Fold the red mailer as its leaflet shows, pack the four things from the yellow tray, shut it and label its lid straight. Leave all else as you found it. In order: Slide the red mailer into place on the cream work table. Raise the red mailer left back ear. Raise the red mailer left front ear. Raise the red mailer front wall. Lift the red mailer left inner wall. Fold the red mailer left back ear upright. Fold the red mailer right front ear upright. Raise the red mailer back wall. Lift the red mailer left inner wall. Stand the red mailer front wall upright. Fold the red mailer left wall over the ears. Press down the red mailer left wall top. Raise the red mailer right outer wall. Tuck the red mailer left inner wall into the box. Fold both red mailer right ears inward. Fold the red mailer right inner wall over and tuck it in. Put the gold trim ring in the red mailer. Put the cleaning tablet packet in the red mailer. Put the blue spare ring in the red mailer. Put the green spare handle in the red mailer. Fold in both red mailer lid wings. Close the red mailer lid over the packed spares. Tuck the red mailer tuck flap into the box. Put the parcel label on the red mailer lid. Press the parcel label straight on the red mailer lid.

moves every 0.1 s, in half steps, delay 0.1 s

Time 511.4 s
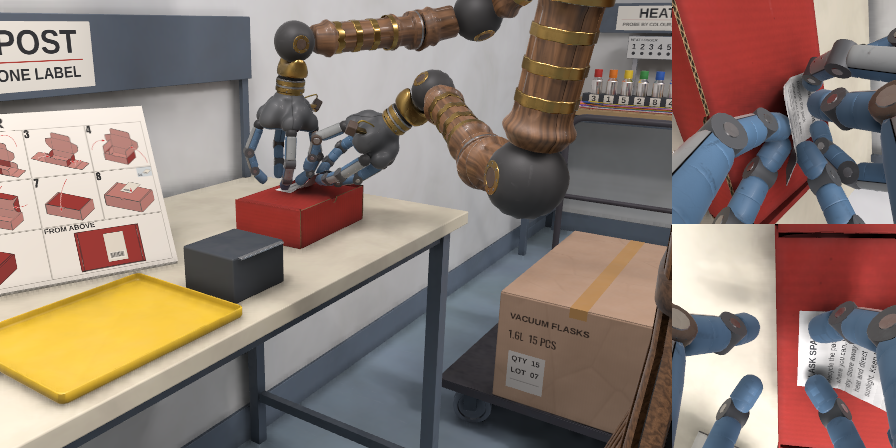C517 R470576597489599507523509403059t500460679i539500678m500540678r460500679e576492624 L493573583427564523432430476028t500539679i508503678m497491677r474501679e563547465

L511496492500500500500r498499500
Rm501507503 L513494491r498500500
L513494491r498500500
R501498497500500500500m499506503 L497498499r498500500
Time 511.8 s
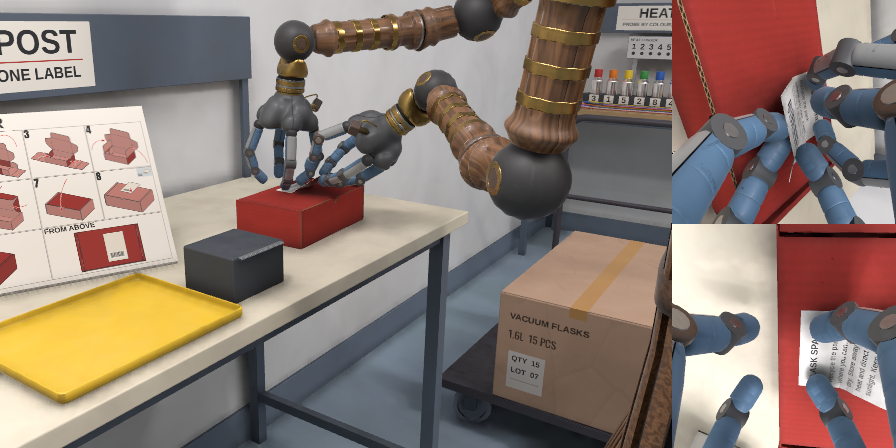C517 R470576597489599507523509403060t500460679i540501679m501540679r460500679e576492624 L494573582427564523432430477031t500542679i508502679m497491677r472500679e564547465

Ri506500502 Lr498500500
R499502498i503499501 Lr498500500
Ri499498499m499501500 L502498499r498500500
Ri497498499m498500500 Lr498500500
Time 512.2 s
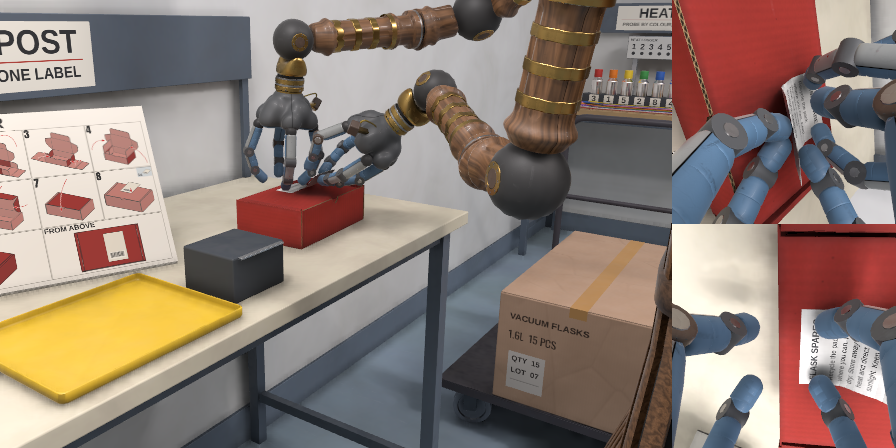C517 R470575597490599506523508403064t500460679i544502681m502544681r460500679e576492624 L494573582427564523432430477030t500542679i508503678m497492677r470500679e563547465

Ri497498499m498499499 Lr498500500
Ri497499499m498499499 Lr498500500
R500504500m498498499 Lr498500500
R502512499i498500499m498498499 Lr498500500
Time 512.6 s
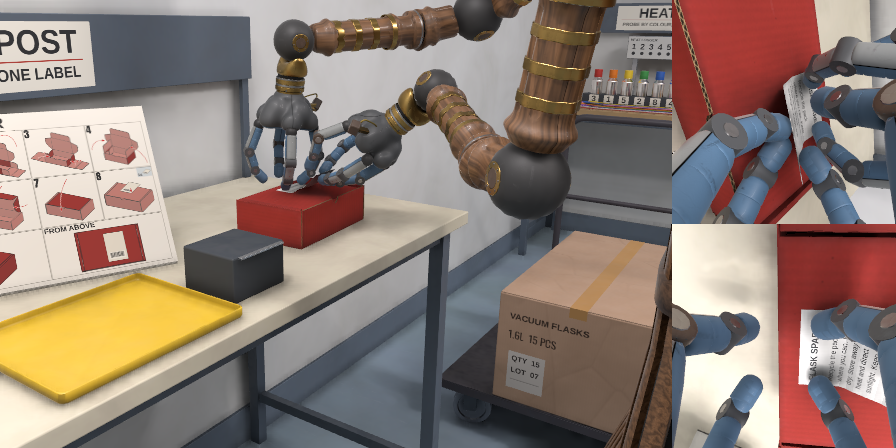C517 R470576597489599506523508403063t500460679i542500679m501543680r460500679e576492624 L494573582427564523432430477030t500542679i508503678m497492677r467500679e563547465

R501514497m498498500 Lr498500500
Rm499498500 Lr498500500
Ri499501501m500498501 Lr498500500
R500512500 Lr498500500
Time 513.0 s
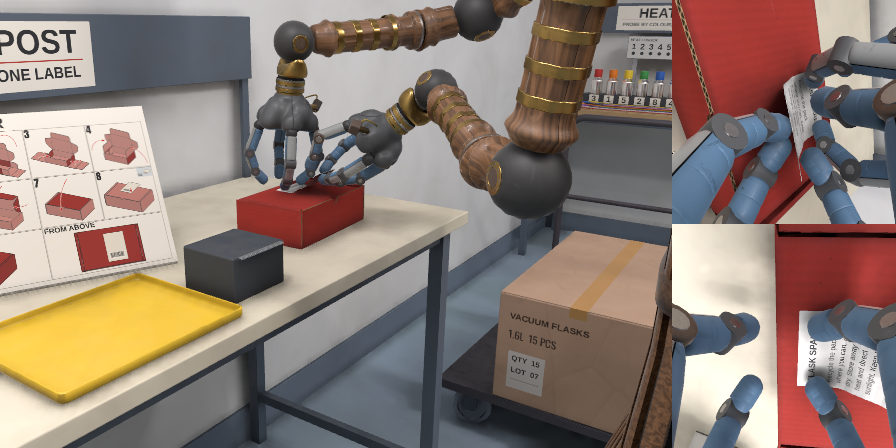C517 R470576597490599506523508403061t500460679i540499678m499541678r460500679e576492624 L494573582427564523432430477030t500542679i508503678m497492677r465500679e563547465

R500512500i500502501 Lr498500500
Lr498500500
Rm501498501 Lt500503500r498500500
Ri501503502 Lr498500500
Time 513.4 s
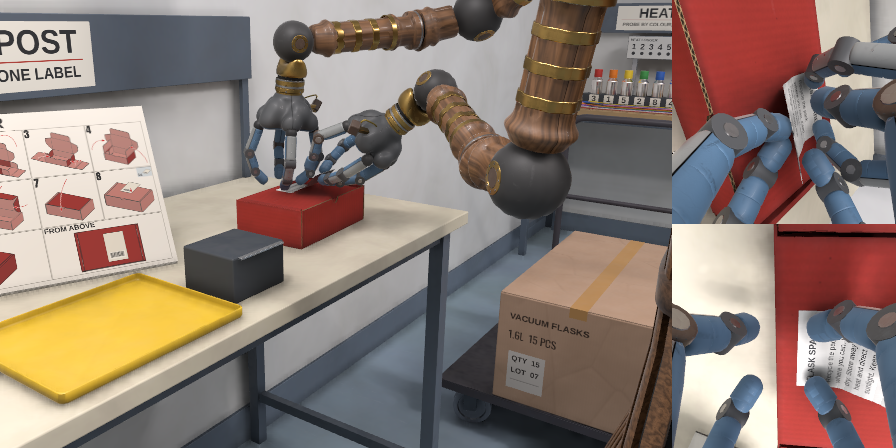C517 R470576597490599506523508403060t500460679i539499678m499540678r460500679e576492624 L494573582427564523432430477030t500542679i508503678m497492677r463500679e563547465

Lr498500500
Lr498500500
Rm502499502 Lr498500500
Ri503502502 Lr498500500
Rm502501502 Lr498500500
Lr498500500
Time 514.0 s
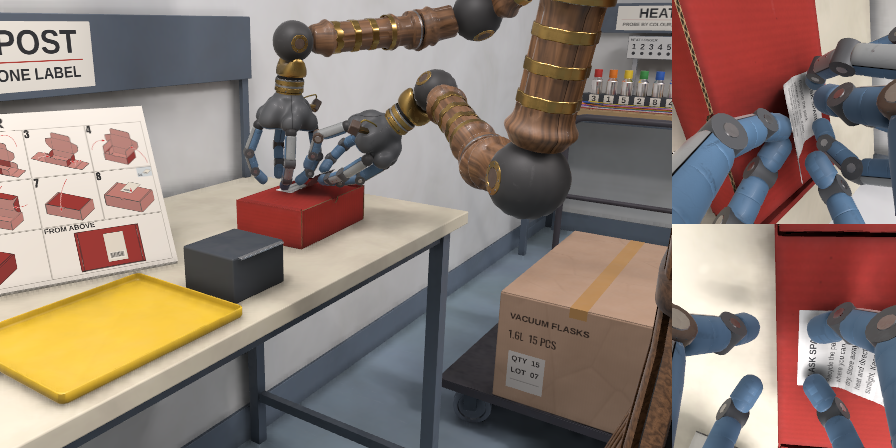C517 R470576597490599506523508403058t500460679i538500679m500538679r460500679e575492624 L494573582427564523432430477033t500545679i508503678m497492677r459500679e563547465

Ri503502501 Lr498500500
Ri504502501m502502501 Lr498500500
Lr498500500
Rm501503501 Lr498500500
Lr498500500
Ri504501502m501503501 L501500497497500499500r498500500
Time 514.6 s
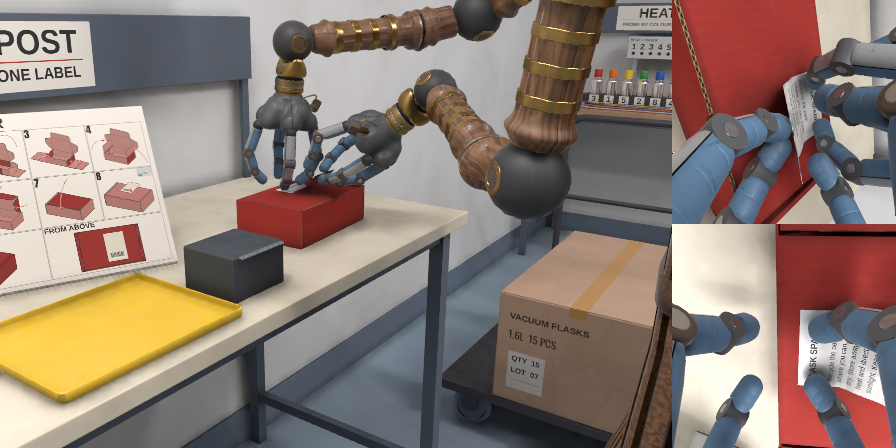C517 R470576597490599506523508403058t500460679i539500678m500539679r460500679e575492624 L494573582427564523432430477033t500545679i508503678m497492677r456500679e563547465

L504502495493500495500r498500500
Rm501503502 L507504496489500492500r498500500
Ri505501503 L509504495486500492500r498500500
Rm501504502 L509504495486500492500r498500500
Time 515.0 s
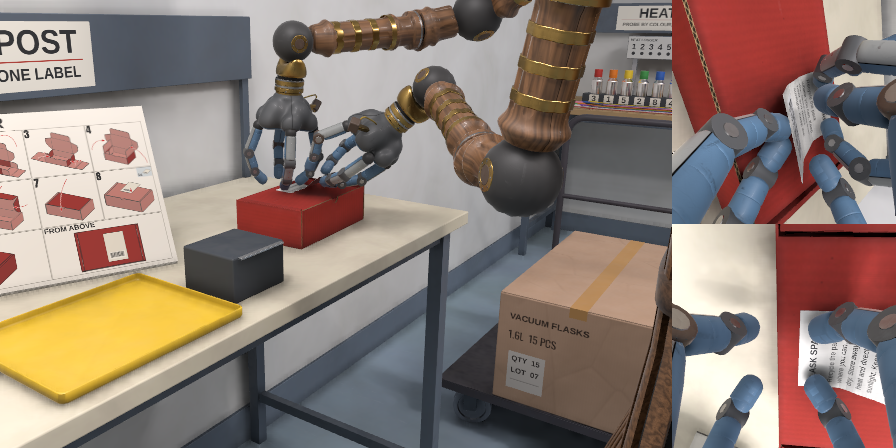C517 R470576597490599506523508403059t500460679i539501678m500539678r460500679e575492624 L495574582429568519430432481033t500545679i508503678m497492677r454500679e561546467

L506504494486500492500r498500500
Ri506500503 L506502494488500491500r498500500
L506500494488502491500r498500500
L509500495488502491500r498500500
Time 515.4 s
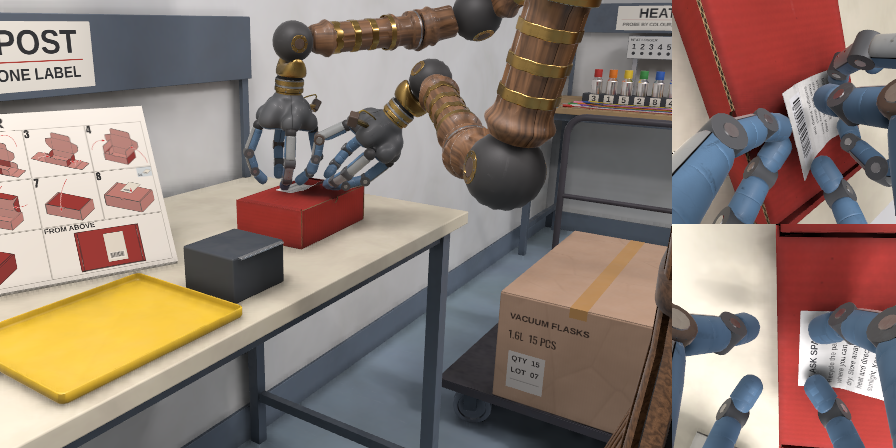C517 R470576597490599506523508403059t500460679i539501678m500539679r460500679e575492624 L497575580433574512425435488033t500545679i508503678m497492677r452500679e557545470

Rm502504502 L508500493488500491500r498500500
Ri507500503 L510500493488500491500r497500500
Ri507499503 L510498493491502491500
Rm502505502 L511498494493502495500
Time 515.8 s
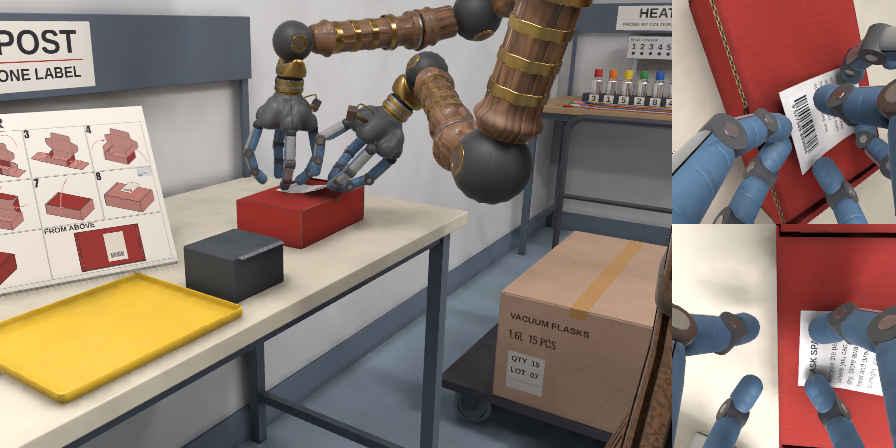C517 R470576597490599506523508403059t500460679i539501679m500539679r460500679e575492624 L499575579438579506421439494033t500545679i508503678m497492677r449500680e553544473

L507498496496500497500
Ri508499503
hold
hold
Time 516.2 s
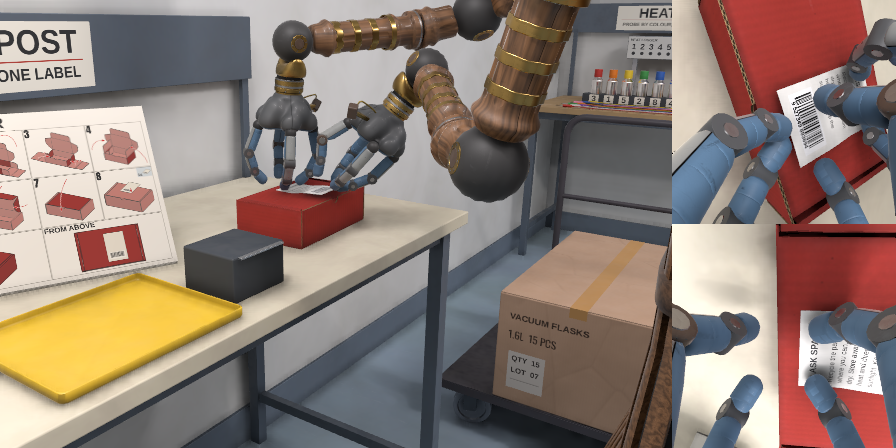C517 R470576597490599506523508403059t500460679i539501679m500539679r460500679e575492624 L500575578440580505420440496033t500545679i508503678m497492677r448500680e552543474

Ri508498503
hold
Rm501506503 L497500499
hold
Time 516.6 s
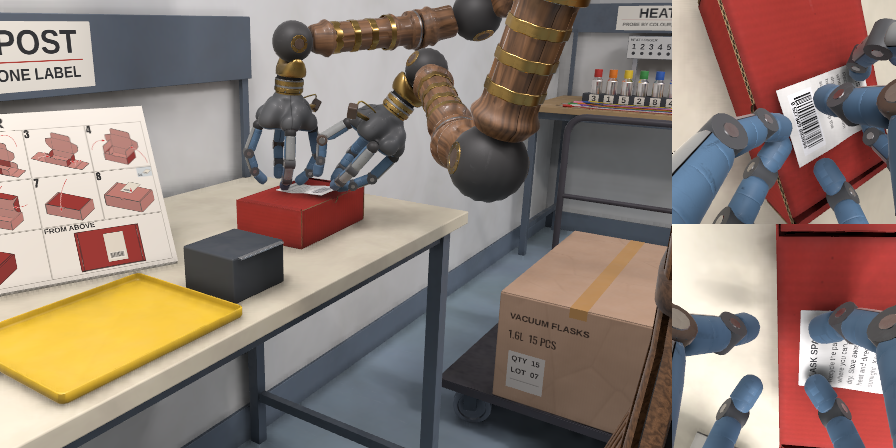C517 R470576597490599506523508403059t500460679i539501679m500539679r460500679e575492624 L500575578440580505420440496033t500545679i508503678m497492677r448500680e552543474

Ri509498503
hold
hold
Ri509497503 L516478480513498500500
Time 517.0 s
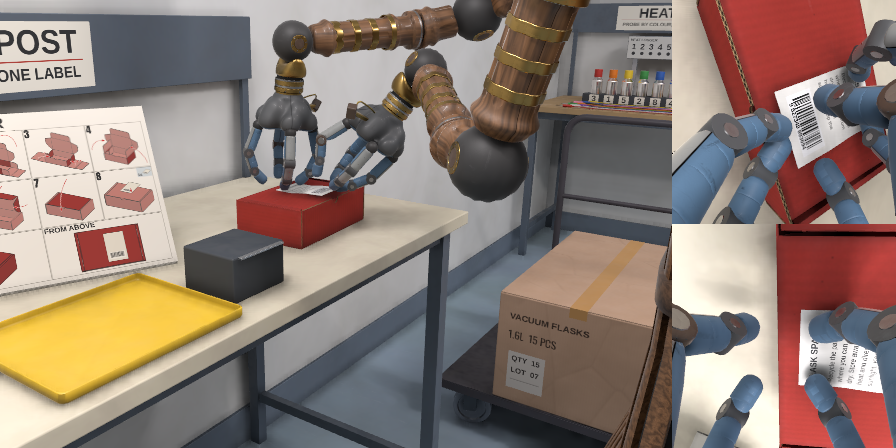C517 R470576597490599506523508403059t500460679i539501679m500539679r460500679e575492624 L499575579440580505420440496033t500545679i508503678m497492677r448500680e552543475

R504510498m500507503 L531458460530498500500
R504494498 L529456448534496500500
R507476496 L517460443534494500500
R524472485499500498500i504499502m500504501 L503464439535496501500
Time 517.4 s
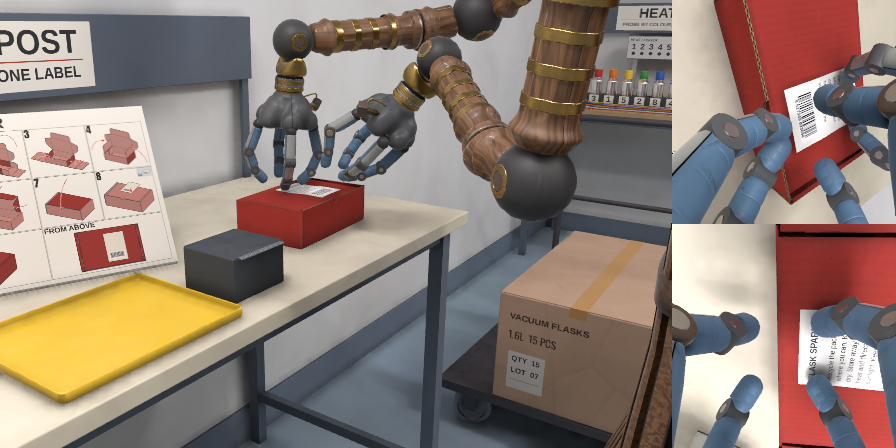C517 R470575597490599506523508403063t500460679i545498681m500544681r460500679e576492624 L504567571441578519419443482033t500545679i508503678m497492677r448500680e565547464

R543480474495500491500i495502498m500497498 L494466435535496501500
R552498470493500488500i493502498m500495498 L476470427530494500500
R549512469492500486500i493502498m500495498 L457478421524492498500
R531524478494500489500e502508495 L440486423516494496500
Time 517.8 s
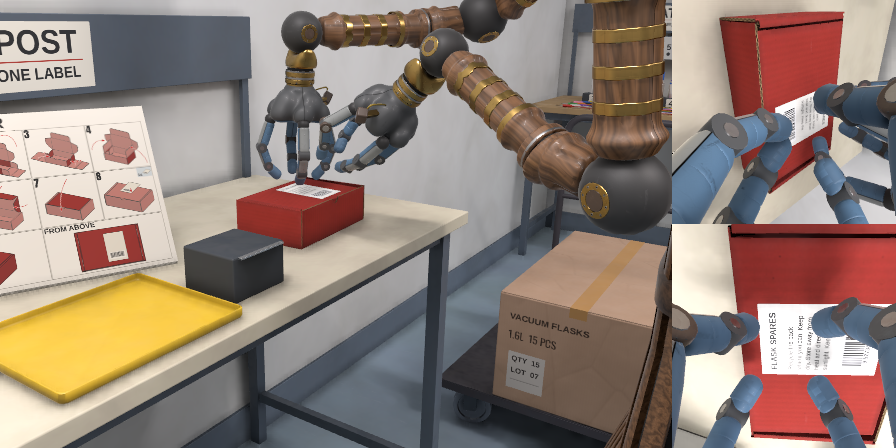C517 R479572592496600503523503403062t500460679i542499680m500542680r460500679e579493626 L501560557441573535420451467033t500545679i508503678m497492677r448500680e590547450

R511528492i498500499 L429492427511494494500
R502528499 L426494431508494493500
R501524497 L428494430505496493500
R504520498 L428494430505496493500
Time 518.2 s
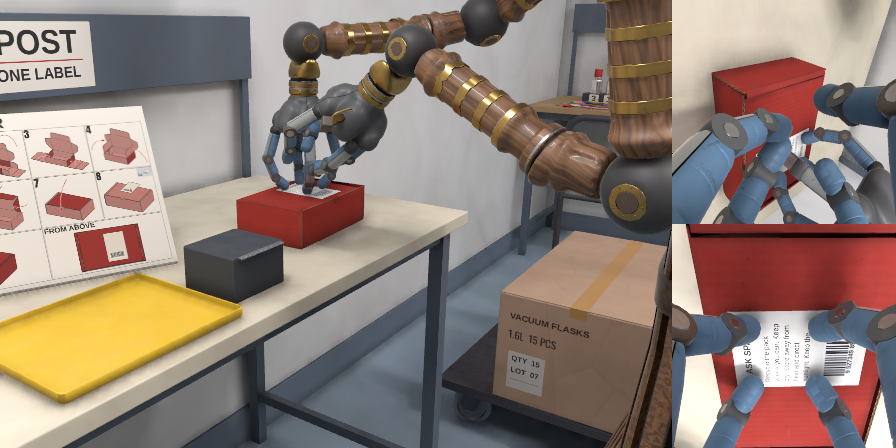C517 R482577590499600501523501403059t500461678i539500679m501540679r461500678e580495625 L486558542443573539419458460033t500545679i508503678m497492677r448500680e595546447

R504516498m499500500 L427494433505494493500
R504502498t500499501 L424496432505494493500
R507484496i501501500r499500501 L432496437505496493500
R523478488500500500500t500499501 L458494461504498495500
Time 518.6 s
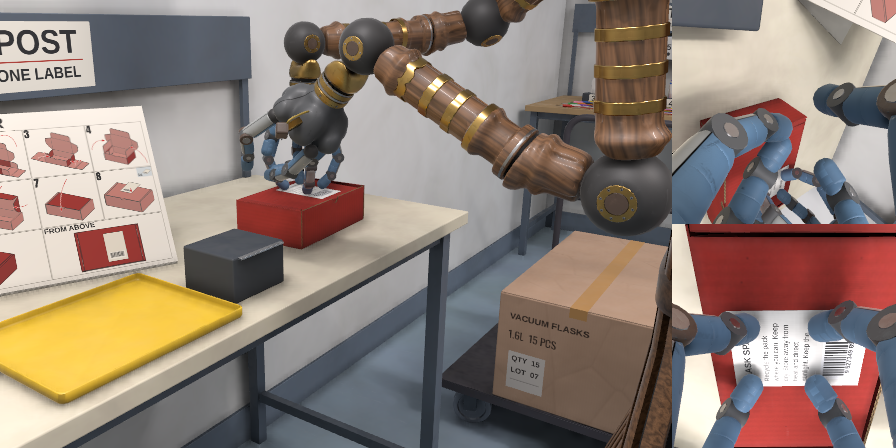C517 R482577590499600501524502403059t500460679i539500679m500539679r460500679e580495625 L469558527446574540418464456033t500545679i508503678m497492677r448500680e590547449

R538482477501500502500 L490494485502498499500
R536500478502500504500t500500499
R521516489502500504500
R507526496
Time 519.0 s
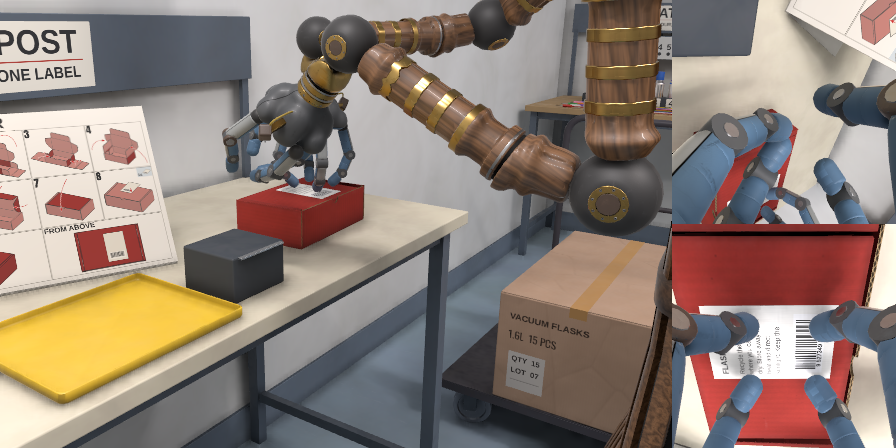C517 R488575586496600502523503403060t500460679i540500679m500540679r460500679e584497627 L466557524447574541418466454033t500545679i508503678m497492677r448500680e587548449

R500526500
R500518500
Ri499500501
Rr501500500
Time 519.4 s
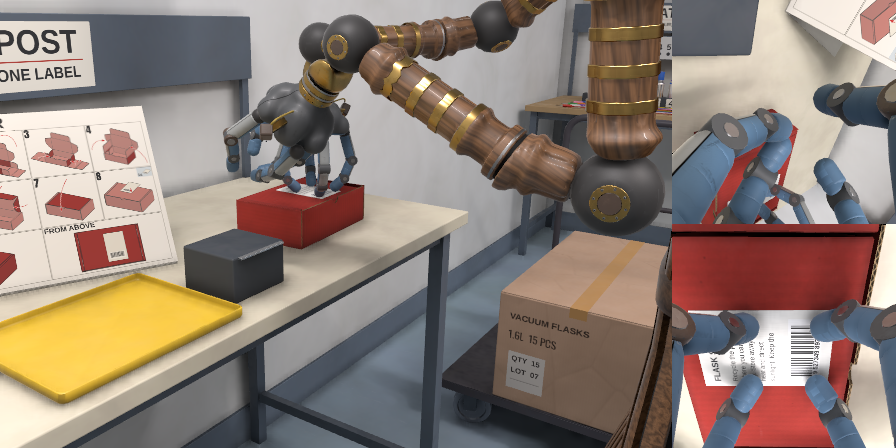C517 R488577586496600502524503403060t500460678i541500678m500539678r460500679e585498627 L466557524447574541418466454033t500545679i508503678m497492677r448500680e587548449

Rt500505498i493500498m500493498r508500497
Rt500509497i487500496m500487496r514500495
Rt500511496i484500494m500484494r517500494
Ri489500496m500489496r510500496
Rt500503500i497500500m500498500r501500500
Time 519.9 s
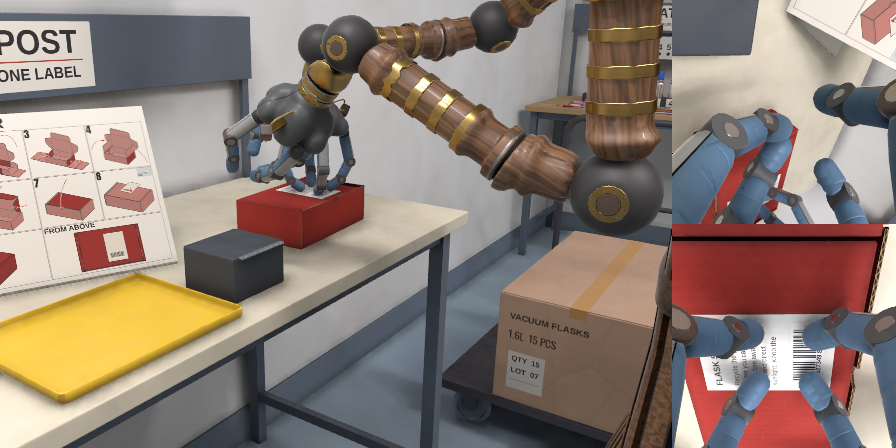C517 R488578587497600503523504403042t500467675i530500675m500529675r472500674e585499626 L466557524447574541418466454033t500545679i508503678m497492677r448500680e586548450

Rt500489506i513500506m500515506r484500506
Rt500486506
Rt500485506i514500505m500515505
Rt500486505i512500504m500513504r490501503
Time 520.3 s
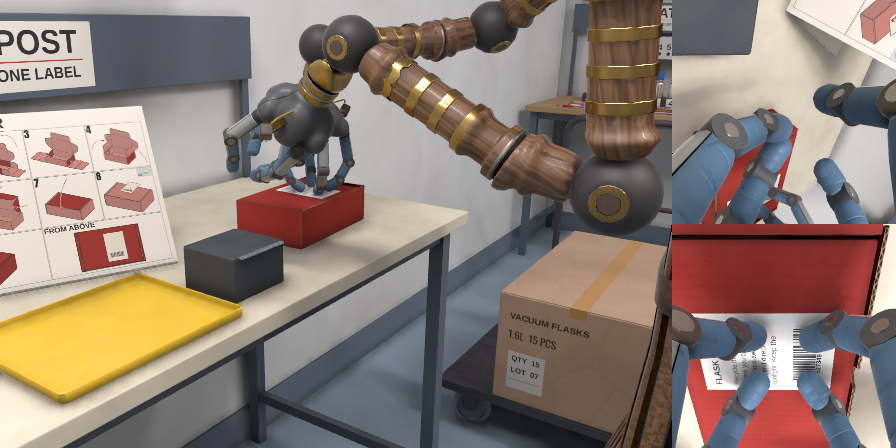C517 R488578586496600503523504403045t500466677i531500676m500531676r468499676e585499627 L466557524447574541418466454033t500545679i508503678m497492677r448500680e587548450

Rt500488504i512500504m500512504r491501503
R500500500500500500500i511500504m499512504r491501503
Rt500489504i511500504m499511504
Rr497500501
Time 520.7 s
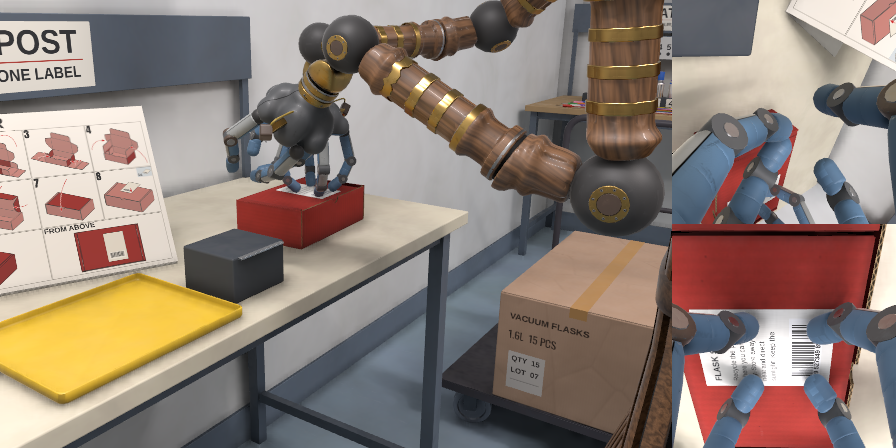C517 R488577586496600503523504403064t500456680i540500679m500540678r459500679e585498626 L466557524447574541418466454033t500545679i508503678m497492677r448500680e586548449

Rt500498501r501500500
Rt500499500m499505502r503500499
R504498500t500501500i504499501 L508496493
R506470503499500498500t500502499i503499501m499504502r503499499 L523488476499500498500
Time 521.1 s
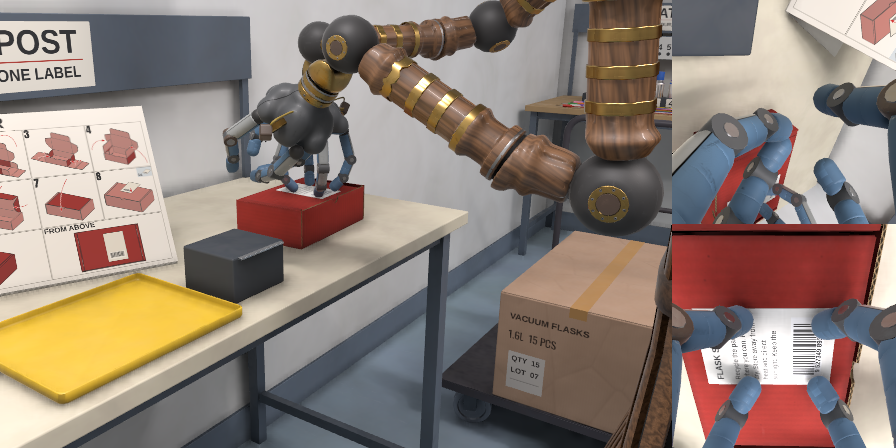C517 R488577586496600503523504403069t500454681i542500680m500542679r458501680e585498627 L466557524447574541418466454033t500545679i508503678m497492677r448500680e587548450

R507442508495500496500t500505498i501500500m500502501 L537478459498500496500
R507426508495498496500t500505498i496500499m500496499 L544476451498500496500
R513426511495498496500t500504499i495500499m501494498 L544476451498500496500
R522420524 L543478454498500496500
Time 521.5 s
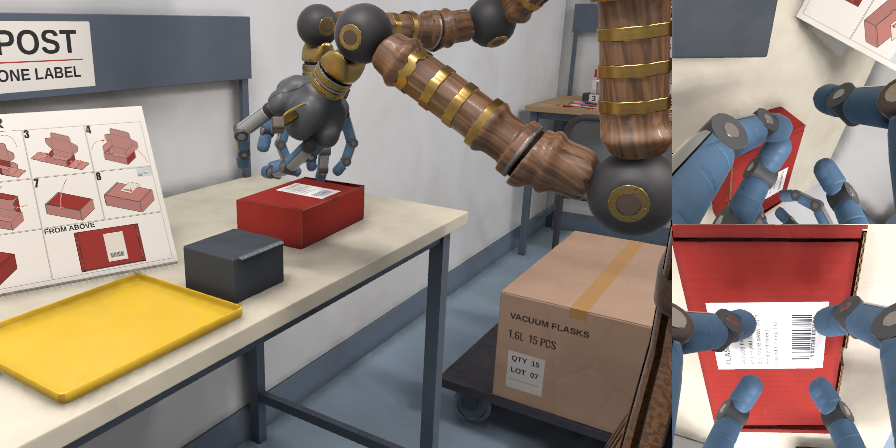C517 R489567587498600501524501403068t500458679i545500680m499545681r460500679e585495629 L472553517448576540417467455033t500545679i507503678m497492677r448500680e593547448

R528416539i497500499e518462538 L540478453497498495500e519494481
R533414544 L539478454497498495500e516496480
R530424538 L535480460
R518458520 L522488477
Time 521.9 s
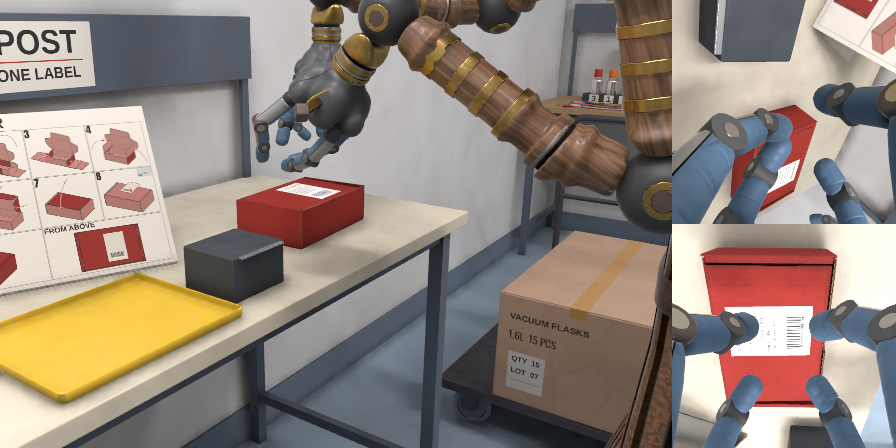C517 R494549595499600500524500403061t500460679i540500679m500540679r460500679e590487637 L481548507450578538417469454033t500545679i507503678m497492677r448500680e600545444

R507488505 L507498492497500499500
R499500498
hold
hold
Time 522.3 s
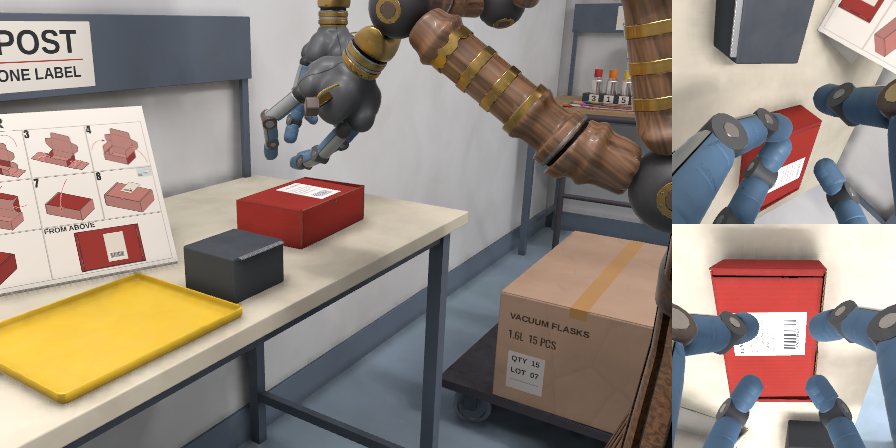C517 R497543597500600500524500403061t500460679i540500679m500540679r460500679e591485639 L484547504450578537416469455033t500545679i507503678m497492677r448500680e602545443

hold
L505498497
R502500499 L505498497
hold
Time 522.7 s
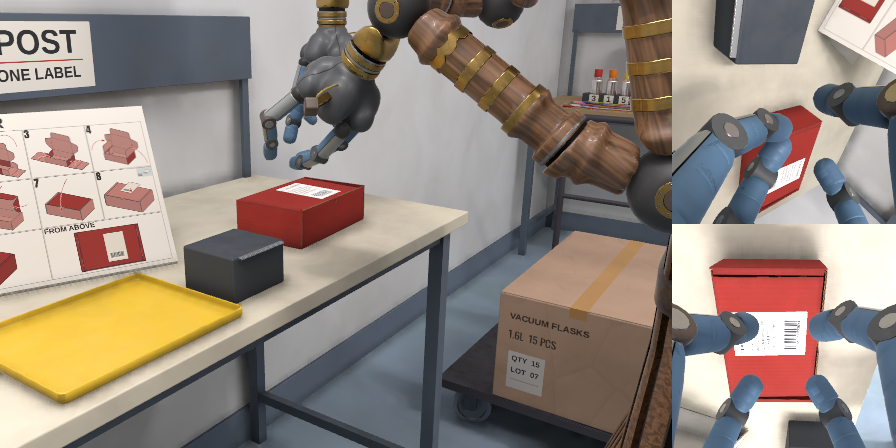C517 R496544597500600500524500403061t500460679i540500679m500540679r460500679e591485639 L484547504451578537416469455033t500545679i507503678m497492677r448500680e602545443

hold
hold
Rt500497500i503500500m500503500r496500500 Lt500493499i518497501m503480502r515500499
Rt500491500i509500500m500509500r491500500 Lt500498500i530497502m503464504r509500500
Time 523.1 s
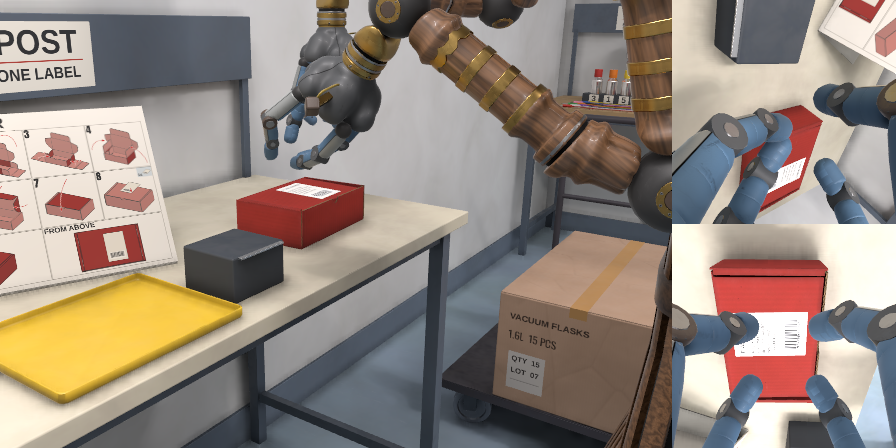C517 R496544598500600500524500403061t500460679i540500679m500540679r460500679e591485639 L484547504451578537416469455033t500545679i508503678m497491677r448500680e602545443

Rt500486500i514500500m500514500r486500500 Lt500505499i536498502m503469502r501500499
Rt500484500i517500500m500517500r483500500 Lt500509500i530500501m501473501r494500500
Lm500486499
Li509500499r497500500
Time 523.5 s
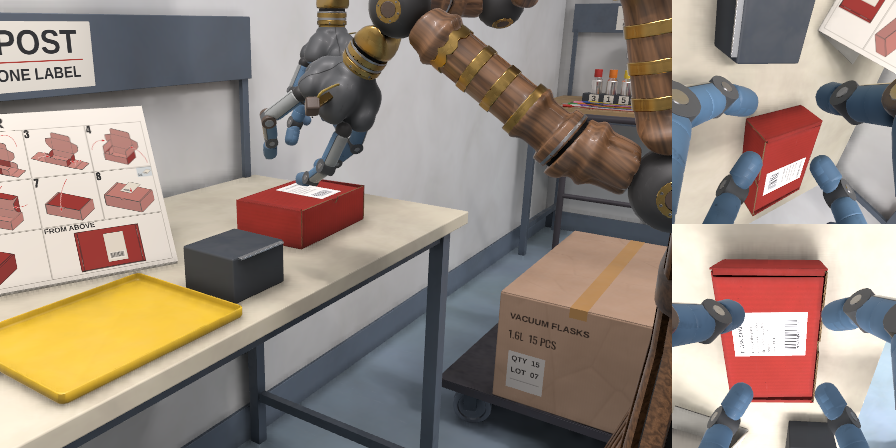C517 R496544597500600500524500403092t500444679i555500679m500556679r445500679e591485639 L484547504451578537416469455072t500548679i544500680m500456679r452500679e602545443

hold
hold
hold
hold
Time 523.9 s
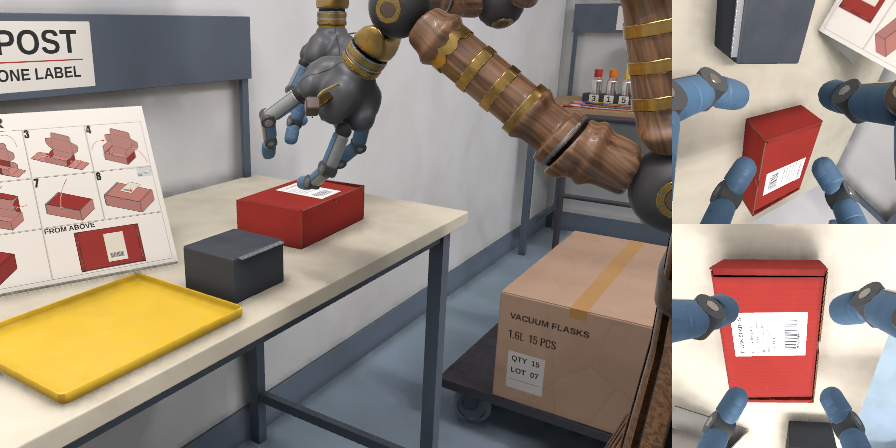C517 R496544597500600500524500403100t500440679i560500679m500560679r440500679e591485639 L484547504451578537416469455079t500550679i550500679m500451679r451500679e602545443

hold
hold
hold
hold
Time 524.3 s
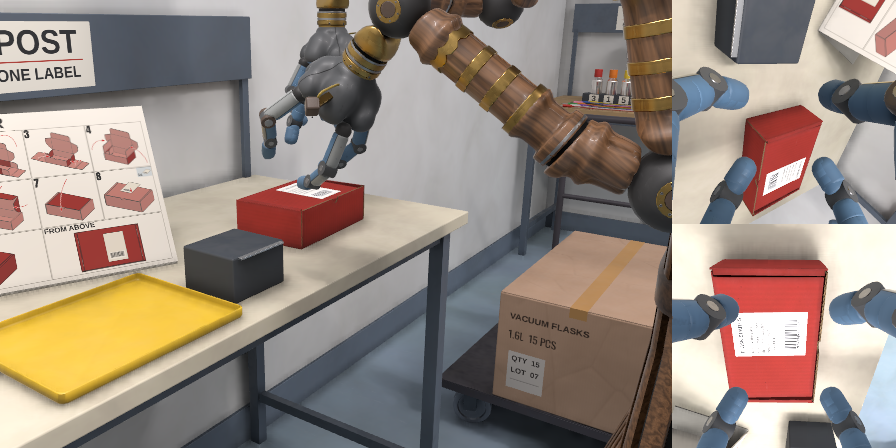C517 R496544597500600500524500403100t500440679i560500679m500560679r440500679e591485639 L484547504451578537416469455079t500550679i550500679m500451679r451500679e602545443

done
